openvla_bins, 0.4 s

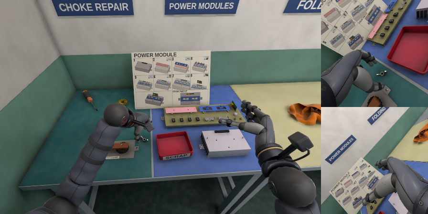R 233 17 475, -59 -44 68, 80 -44 41, 96, tips 15 -12 123, 21 106 124, 4 106 125, -13 107 122, -28 104 102. L -75 113 649, 0 76 65, -42 59 -69, 60, tips 15 -9 125, 24 -83 126, 6 -83 126, -10 -40 63, -21 -39 56. Base. Camera 1386, 0 -76 -66

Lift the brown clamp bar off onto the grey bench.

128 128 128 128 128 128 255 128 128 128 128 128 128 128 128 128 128 128 128 128 128 128 82 126 107 129 96 100 161 128 128 128 128 128 128 128 128 128 128 128 129 128 128 130 128 128 128
